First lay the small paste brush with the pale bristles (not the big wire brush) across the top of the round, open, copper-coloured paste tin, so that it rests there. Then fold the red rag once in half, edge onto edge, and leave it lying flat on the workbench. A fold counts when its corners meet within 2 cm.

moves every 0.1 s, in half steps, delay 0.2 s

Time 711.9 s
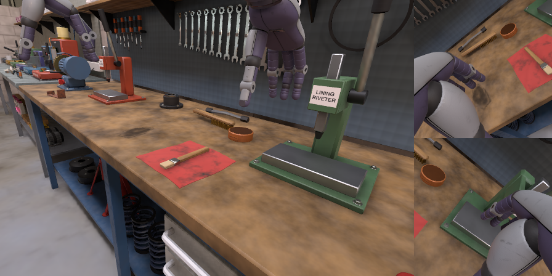C521 R523517345500600499567501575105t516488636i528615637m505616638r482616634 L419505370500600500433500426105t517512636i528385637m505384638r482384634

hold
R495504504497496500500t500506501i499494501m500494500r501494500
R486508512496488502500t500511501i499489501m500488500r501488500
R479514521494482501500t500511501i499487500m500488500r501488500
R471520528492476501500t500512500i499489500m500488500r501489500
R464524533490470503500t500511500i499490500m500488500r501489500
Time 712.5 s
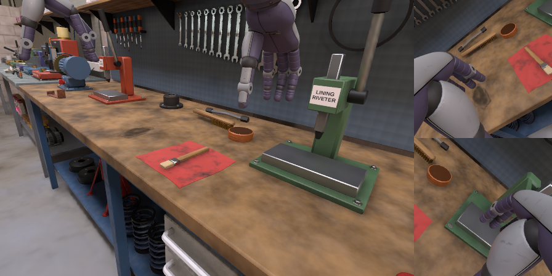C521 R521518347499600497562502578095t517496637i528607639m506608638r483608634 L419505370500600500433500426105t517512636i528385637m506384638r482384634

R462524534490468503500t500511500i499489500m500488500r501488500
R460526535490466503500t500512500i499490500m500488500r501489500
R460526535493466502500t500511500i499490500m500488500r501488500
R460528535493466502500t500510500i499489500m500488500r501488500
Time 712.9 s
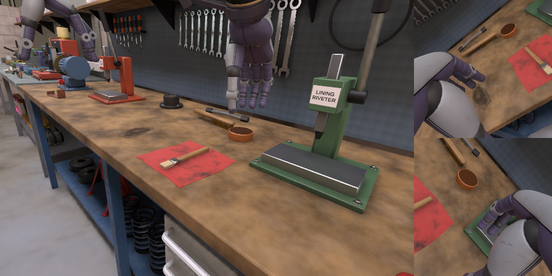C521 R513523353499600490543509590068t517509637i526593638m506593638r484594634 L419505370500600500433500426105t517512636i528385637m505384638r482384634

R460526535493466502500t500509500i499490500m500495500r500495500
R460526535495466504500t500502500m500495500r500495500
R460526532495466504500t500503500
R461526531498466503500t500500499i500498500m500499500
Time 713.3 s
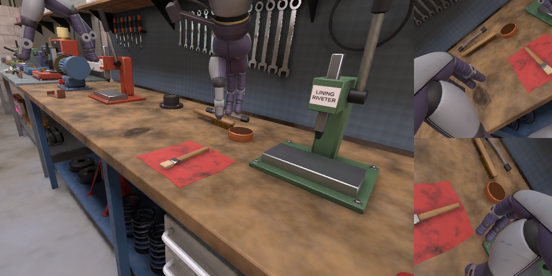C521 R505529361501599485518515597044t517521637i525581638m506582638r485583634 L419505370500600500433500426105t517512636i528385637m506384638r482384634

R464528530499466504500t500509499i500495499m500498499
R467528530500464503500t500502500i500500499m500499500
R465528529500464503500t500505499i500498499m500498499
R466528527502466504500t500498500i500503500m500500501
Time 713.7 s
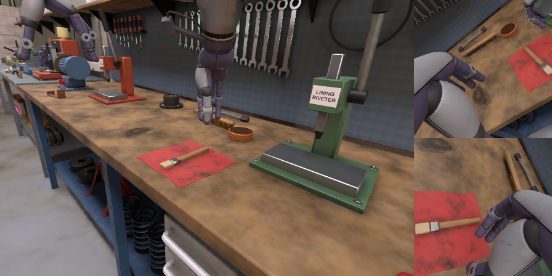C521 R497535368503599483492517598036t517525636i525576638m505579638r486580634 L419505370500600500433500426105t517512636i528385637m506384638r482384634

R469528527504466505500m500501500
R472528524505466504500
R474530521505466504500
R477532517508466506500
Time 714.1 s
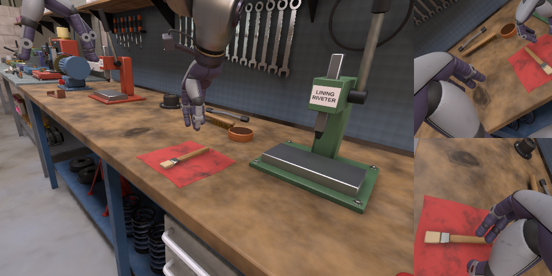C521 R490541374505599486466515593037t517525636i525578638m505579638r486580634 L419505370500600500433500426105t517512636i528385637m505384638r482384634

R481532515510468507500
R485530513511468506500
R486534512511468506500
R491530505514474505500
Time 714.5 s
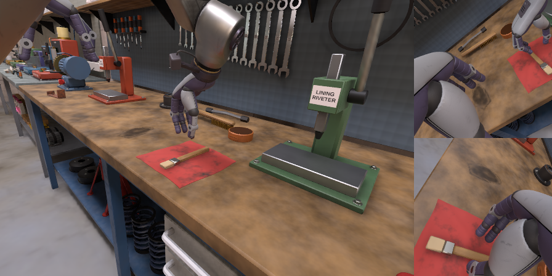C521 R485548378503600493443508582038t517524636i525579638m505579638r486580634 L419505370500600500433500426105t517512636i528385637m505384638r482384634

R496526502511480506500
R500516500508486503500
R500508500
hold
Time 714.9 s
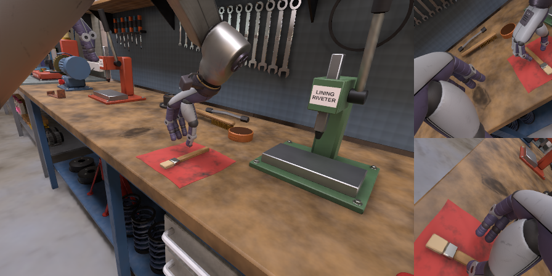C521 R483554379500600502429499570038t517524636i525579638m506579638r486580634 L419505370500600500433500426105t517512636i528385637m506384638r482384634

R500500500
hold
R501508498
R501520498
R503534500500498500500
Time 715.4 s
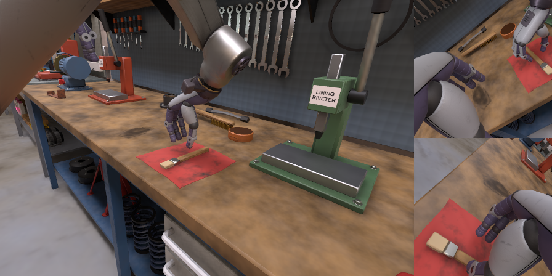C521 R483555379500600503428498569038t517524636i525579638m506579638r486580634 L419505370500600500433500426105t517512636i528385637m505384638r482384634

R503540500
R502538497
R501530498
R501522498
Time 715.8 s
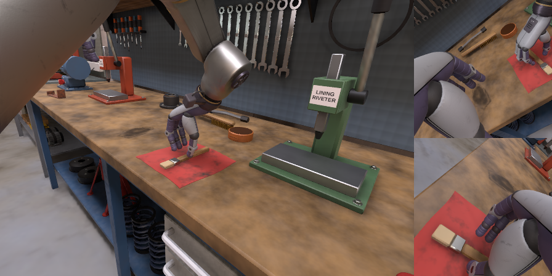C521 R483562379500600503427498569038t517524636i525579638m506579638r486580634 L419505370500600500433500426105t517512636i528385637m506384638r482384634

R502514501
R502508501
hold
hold
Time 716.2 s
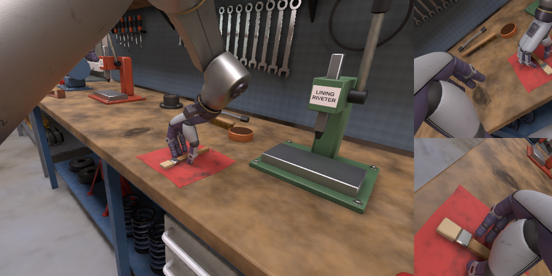C521 R484566379500600503427498569038t517524636i525579638m505579638r486580634 L419505370500600500433500426105t517512636i528385637m505384638r482384634

R500500500t499502500i500498500m500497500r500496500
R500498500t499504500i500496500m500495500r501494500
hold
Ri500496500m500495500r501494500
Rt500503500i500496500m500495500r501494500
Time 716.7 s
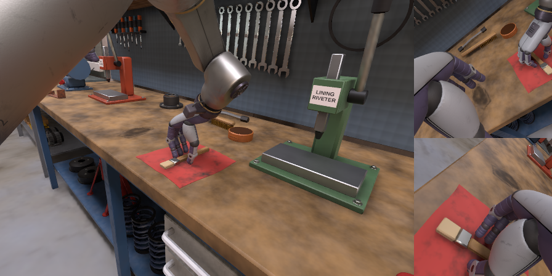C521 R484566379500600503427498569035t516526636i525577638m506577638r486577634 L419505370500600500433500426105t517512636i528385637m506384638r482384634

Rm500495500r501494500
Rt500503500i500496500m500495500r501494500
Rt500503500i500496500m500495500r501494500
Rt500503500m500495500r501494500
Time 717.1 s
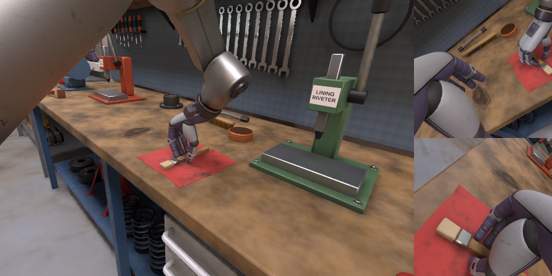C521 R484566379500600503427498569025t516530636i524572638m505570638r487569634 L419505370500600500433500426105t517512636i528385637m505384638r482384634

Rt500503500i500496500m500495500r501494500
Rt500504500i500496500m500495500r501494500
Rm500495500r501494500
Rt500499500i500496500m500495500
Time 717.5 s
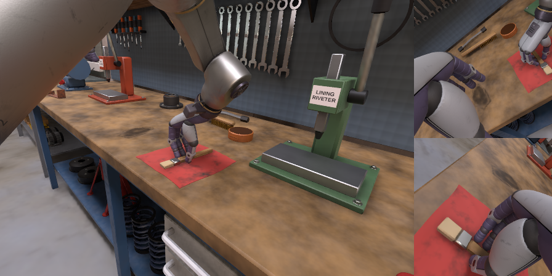C521 R484566379500600503427498569016t516533636i524567638m505564638r487561634 L419505370500600500433500426105t517512636i528385637m505384638r482384634

Ri500496500m500501500r500499499
Ri500496500
Rt500507499i500500499m500499499
Rt501513498i500498499m500495499r500499500
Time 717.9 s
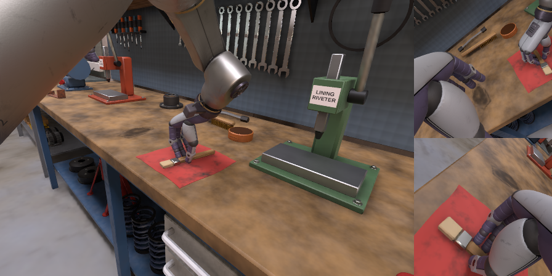C521 R484566379500600503427498569014t517531637i524564638m505561638r488557634 L419505370500600500433500426105t517512636i528385637m506384638r482384634

Rt501516496i500495498m500494498r500499499
Rr500498499
R500498500i499492497m500494497r500497499
R500488500503500500500r500498499
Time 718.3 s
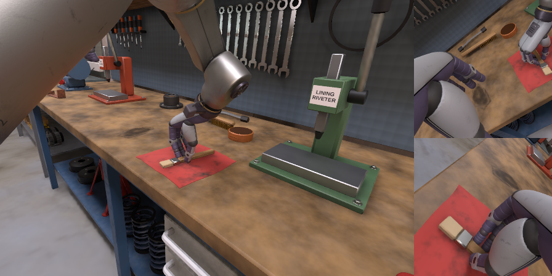C521 R484566379500600503427498569011t517535637i524564638m505561638r488558634 L419505370500600500433500426105t517512636i528385637m506384638r482384634

R503474502504500498500
R509458512506504495500
R517450523506512495500
R530452536504522495500m500494498r500501500
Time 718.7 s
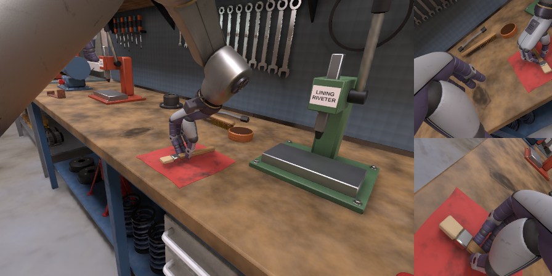C521 R484562380501600505428497569011t517535637i524564637m506561638r488557633 L419505370500600500433500426105t517512636i528385637m505384638r482384634

R539460548499530494500
R545466557499536494500
R548474562501538496500
R551478565504538498500
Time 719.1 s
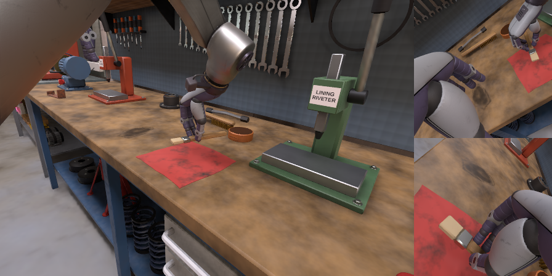C521 R492552388506600506441499581011t517535637i524564637m505561639r488558633 L419505370500600500433500426105t517512636i528385637m505384638r482384634

R554484564506538499500
R554490564506536499500
R552494563506536499500
R552496563508536499500
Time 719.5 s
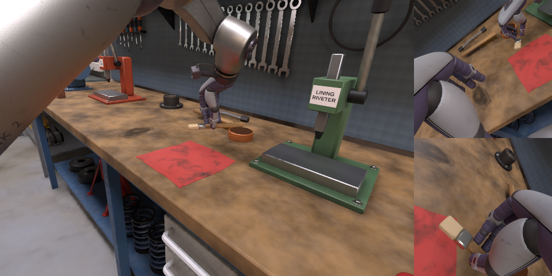C521 R503548402509599506467498594011t517535637i524564637m505561639r488558633 L419505370500600500433500426105t517512636i528385637m506384638r482384634

R554498561512536501500m500493496
R549502558512536501500
R547506554512536501500
R542508550512536504500
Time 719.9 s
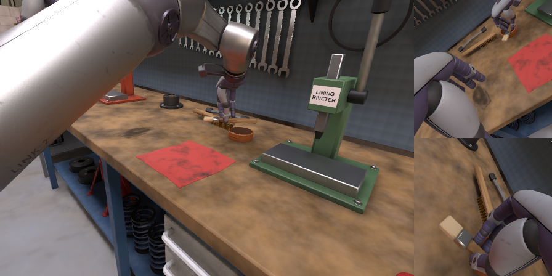C521 R513547414509599508490493599011t517535637i524564637m505561639r488558633 L419505370500600500433500426105t517512636i528385637m505384638r482384634

R540514546511534506500
R532516537511530506500
R525520527508528506500
R517520518505520504500
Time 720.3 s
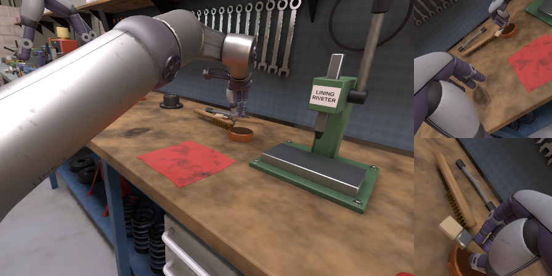C521 R523549426509599514519485597011t517535637i524564637m505561638r488558633 L419505370500600500433500426105t517512636i528385637m506384638r482384634

R509524515503512502500
R505514506502506501500
hold
hold
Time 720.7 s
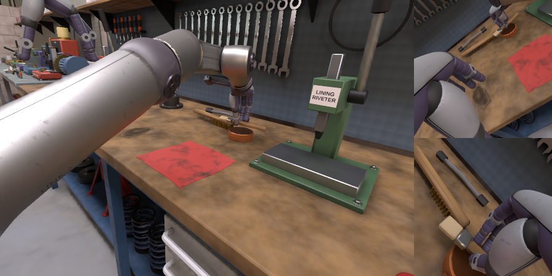C521 R526553430507598516532482593011t517535637i524564637m505561638r488558633 L419505370500600500433500426105t517512636i528385637m506384638r482384634

hold
R500508500
R500518500
R500522500
R500520500
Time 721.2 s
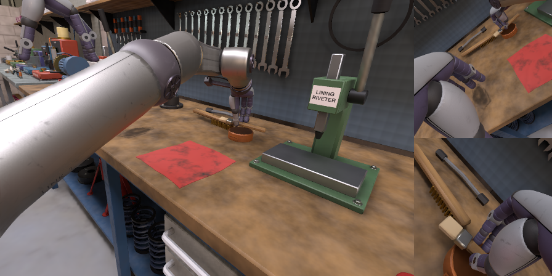C521 R526554430507598516533482593011t517535637i524564637m505561638r488558633 L419505370500600500433500426105t517512636i528385637m505384638r482384634

R500514500
R500508500
R500504500
hold
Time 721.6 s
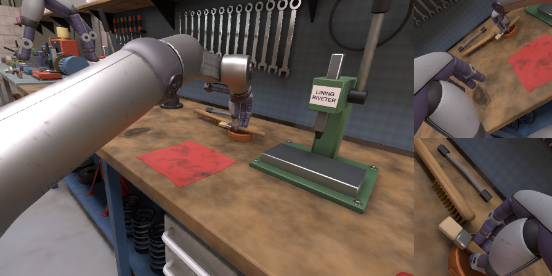C521 R526558430507598516533482593011t517535637i524564637m506561638r488558633 L419505370500600500433500426105t517512636i528385637m505384638r482384634

hold
R500502500t500507498i500497499m500496498 Lt500495501i499505501m500506500r501506500
R500498500t501500500i500501500m500500501 Lt500489501i499511501m500511500r501511500
Rt500499500m500501500r500501500 Lt500489501i499513501m500512500r501512500
Rt500499500i500502500m500502500r500502500 Lt500488500i499511500m500512500r501512500
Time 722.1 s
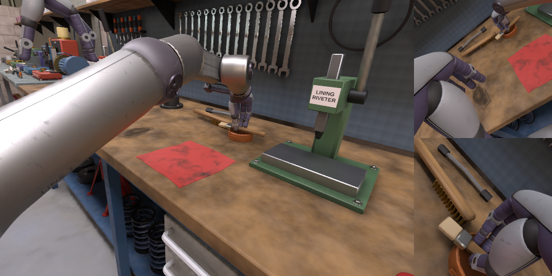C521 R526558430507598516533482593012t517534637i524564637m505561638r488558633 L419505370500600500433500426105t517509636i528388638m506387638r483387634

R500496500t500498500i500502500m500502499r500503500 Lt500489500i499510500m500512500r501512500
R500492500t500497500i500503500m500503500r500504500 L502502501t500489500i499509500m500512500r501512500
R498478496t500492500i501508500m500512500r499509500 L514510508t500488500i499510500m500512500r501512500
R494466488t500490500i501512500m500515500r499514500 L529520515499500502500t500489500i499509500m500512500r501512500
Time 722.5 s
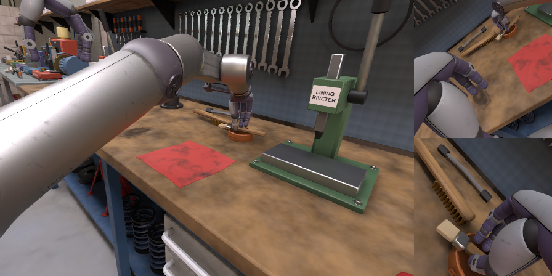C521 R526558430507598516533482593016t517532637i524566638m505563638r487560633 L419505370500600500433500426075t517494637i527403639m506403638r484403634

R486460469496502502500t499494500m500513499 L546530523496502502500t500490500i499510500m500512500r501512500
R479460449490508503500r499512501 L558538529t500491500i499511500m500512500r501512500
R470468427486514505500m500502500 L570548536497502500500t500491500i499513500m500507500r501507500
R464478412485518506500 L577556541498502499500t500491500i499507500m500505500r500505500
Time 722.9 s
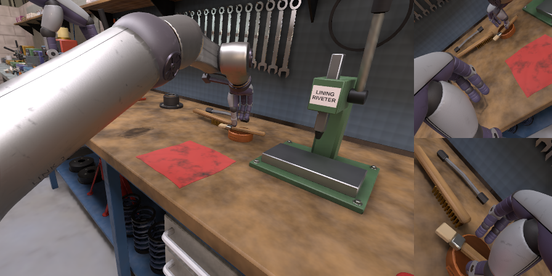C521 R524551425507599514534484593038t517523637i525578638m506578638r486574633 L427510373499600498432498427049t517482637i526414639m506418638r485417634

R461488407486518505500 L578560543498502499500t500500499i500503500m500501500r500503500
R456496403488518503500 L580562541500502497500t501491498i499508498m500506499r500503500
R459504403490516503500 L578562540499502494500t500498500i500503499m500502500
R460508401492514504500 L578564540500502493500t500494499i500506498m500502499
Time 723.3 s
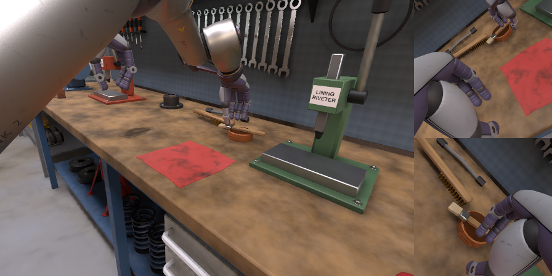C521 R516546406505600504546494588039t516523637i525579638m505579638r486580634 L443522382499600496431496428034t517475637i525424639m506424638r486424634

R460514401495514506500 L575566540500502493500t501483495i499510497m500505498
R462516402500516507500 L572568538502504491500t500499500i500500501m500501500
R466520406504520508500 L566572536502504491500t500492499i500503500m500503500
R467524414507522510500 L560572531502502491500t499510503i501492502m500497501
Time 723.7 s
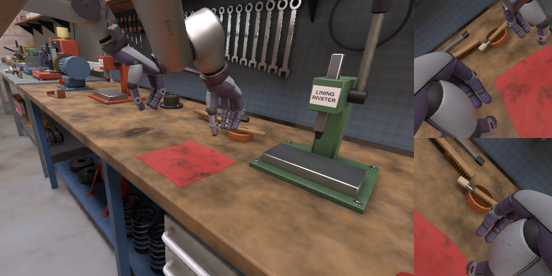C521 R507548384503600500556498583039t516523637i525579638m506579638r486580634 L460536390503600496430499429014t517462634i524434636m506429636r486426634

R476526439510520510500 L545570524502502494500m500497501
R488522466510518510500 L529558515501504496500
R495514486 L514532508
R498506496
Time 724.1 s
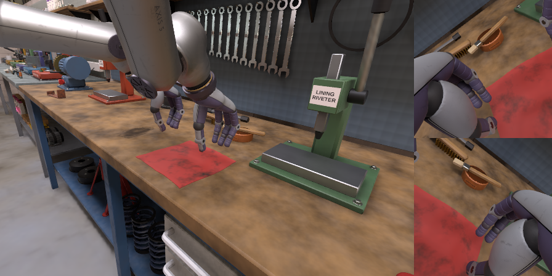C521 R501552369498600507568497573039t516523637i525579638m506579638r486580634 L472551396507600496428503431025t517469636i524427638m506427638r486426634

hold
L500500500
R500502500t500504500i500498500m500497500r500497500 L500502500
R500514500t500506500i500496500m500495500r500495500 L500514500
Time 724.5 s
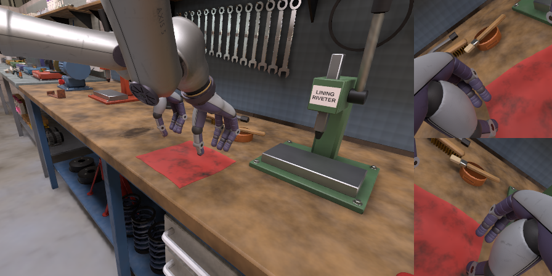C521 R501553368496600508570497571039t516523637i525579638m506579638r486580634 L473554397508600496427503431028t516471637i524426638m506426638r486426634

R500530500 L500528500
R502542501t500501500i500499500m500499500 L502542501
R501544498t501508498i500497499m500498499r500499500 L502546501
R500542500t500501500i500499500m500499500 L502542501
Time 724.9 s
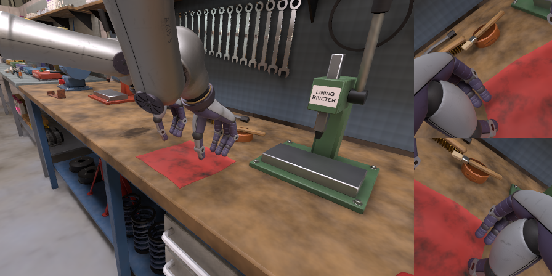C521 R500556368496600508570497572030t516528637i525576638m506575638r486576634 L473557397508600496427503431028t516471637i524426638m506426638r486426634

R500532500t500505499i500498500m500498499 L500532500
R500522500t501510497i500495499m500496499 L500522500
R500512500t500498500i500500501m500501500 L498516499
Rm500501501 L500516500
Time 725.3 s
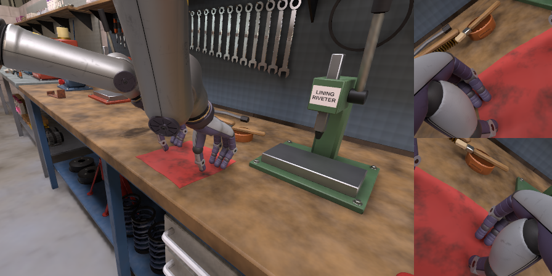C521 R501566368496600508570497571024t517532636i524574637m505573637r486575634 L473565397508600496427504431028t516471637i524426638m505426638r486426634

Rt499492502m500503501
Rt499494501
R500504500t499495502
Rt499494502m500503502
Rt499494502m500503502
Rt499493501m500503501 Lt500500501
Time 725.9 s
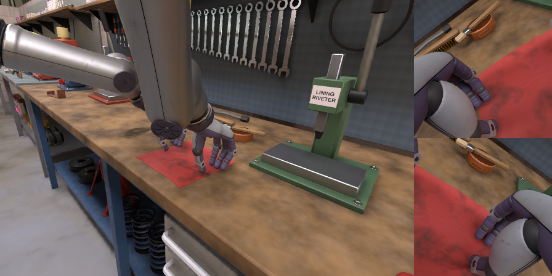C521 R501566368496600508570497571024t517532636i525574638m505572637r486575634 L474565397508600496427504431028t516471636i524426638m506426638r486426634

Rt499493501m500503501
Rt499493501
Rt499493501m500503501
hold
R498506499t499502500i499493499m500496500r500495500 L498514499t500494500i500505500m500505500r500505500
R495508496500500500500t500503500m500495500 L497510498
R494510495t500504500m500495500r500495500 L498508496m500505500r500505500
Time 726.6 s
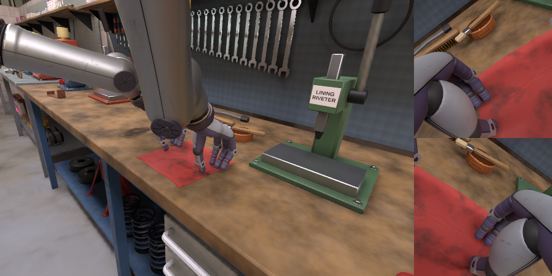C521 R501566368496600508570497571026t517531637i525574638m506573638r486575634 L473565397508600496427503431027t517470637i524426638m505426638r486426634

R495510494501500498500t500503500i500496500m500495500r500495500 L498508496t500494500i500505500m500505500r500505500
R495508494t500503500i500497500m500496500r500495500 L496508495501500498500t500495500i500505500m500505500r500505500
R494508495i500497500m500496500r500495500 L494508495t500495500m500505500r500505500
R494508495t499502500i500496500m500496500r500495500 L495508496501500498500t500494500i500505500m500505500r500505500
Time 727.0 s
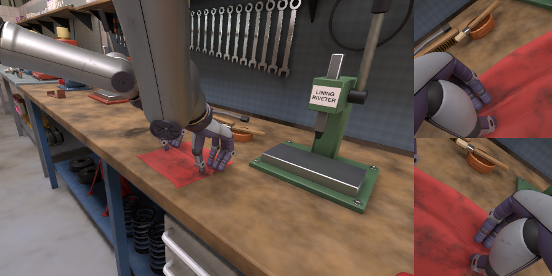C521 R500566367497600509570496571016t517535636i524567637m506568638r487569634 L473565396508600496427503431016t516465637i524432638m505432638r487432634

R494508495500500500500t500502501m500496501r500495500 L495508496t500495500i500505500m500505500r500505500
R494508495i500496500m500497501r500495500 L495508496t500494500i500505500m500505500r500505500
R494508495t500501501i500496500m500497501r500495500 L495508496t500494499i500505500m500505500r500505500
R494508495t500502500i500496500m500496500r500495500 Lt500494499i500505500m500504500r500505500
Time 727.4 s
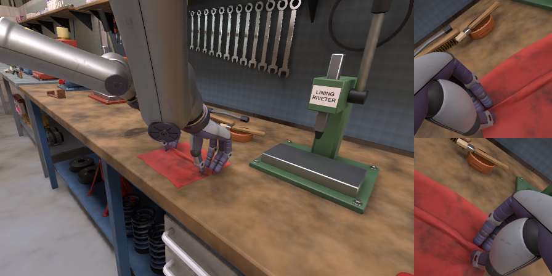C521 R499566366497600509570495571006t517540636i523562638m506562637r487562634 L472565395509600497427505431004t517458637i523438638m505438638r487438634

Rt500503500i500496500m500496500r500495500 Lt500494499i499506499m500505500r500505500
Ri500496501m500496501r500495500 L498508499t500497500i499507499m500500501r500505500
R498508499t499503501i500495500m500497501 Lt501489496i499508497m500503498
Rt500504500i499493498m500502500 Lt502477491i499515494m500506496
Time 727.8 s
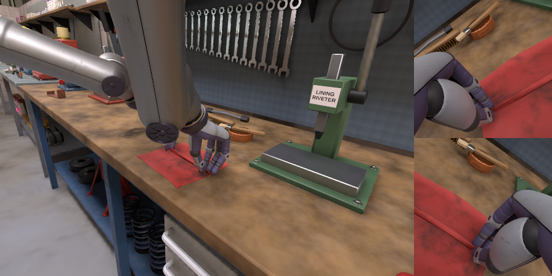C521 R498566366497600509570495571000t517543636i523559638m506557637r488556634 L471565394510599497427505432000t517456638i523441639m505443638r488444634

Rt500505500 L498508499t503467485i498520491m500510495
R498504499500500500500t500510497i499490497m500496499 L498500499
R498494499t502519492i499484494m500491497 L498492499500500500500
R500480500501500498500t503529486i498478491m500488496 L500478500501500498500
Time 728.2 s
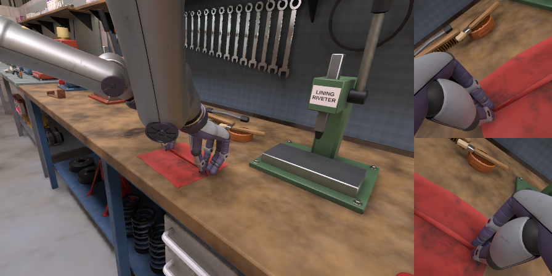C521 R498566366497600509570495571000t517544637i523558639m506558638r488553634 L471565394510599497427505431000t517455637i523442639m506443637r488447634

R500464503i498478491m500490495 L502462501502500497500
R502450504502500497500 L503450502502500497500
R504442505504500495500 L503442502502500497500
R506438505504500495500 L506438505505500496500
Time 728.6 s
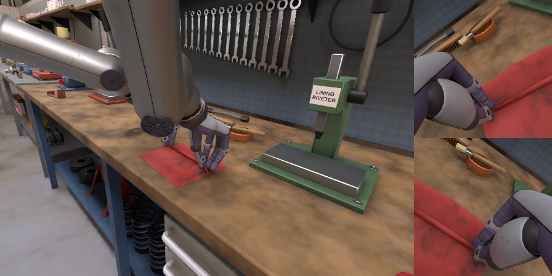C521 R498562366498599510570494571000t517544637i523556638m506555638r488553634 L471561394511599498427506432000t517455637i523442639m506443638r488447634

R508438506505500496500 L507436508505500496500
R511440509505500496500 L508440509505500496500
R511446511504500495500 L510446510504500495500
R511456509 L510458510
